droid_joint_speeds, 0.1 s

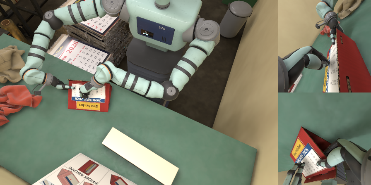R joints 63 70 -66 70 -78 110 -123, 479 -288 49, -22 97 -9, -28 -15 -95, 3, tips 11 19 106, 16 35 95, 5 33 90. L joints 78 6 -59 84 57 -83 71, 485 -201 65, 8 -12 -99, -76 63 -13, 0, tips 11 -43 102, 17 -42 105, 4 -44 105. Torso joints 222. Base. Camera 749 175 904, -41 -15 -90, -40 92 2

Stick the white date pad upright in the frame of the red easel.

[0.00, 0.00, 0.00, 0.00, 0.00, 0.00, 0.00, 1.00, 0.000, 0.000, 0.000, 0.000, 0.000, 0.000, 0.000, 0.000, 0.000, -0.02, 0.16, 0.06, 0.20, 0.11, -0.10, 0.01, 1.00, -0.012, 0.054, 0.029, 0.005, -0.037, 0.018, -0.005, -0.029, 0.011, 0.000, 0.000, 0.000, 0.00]
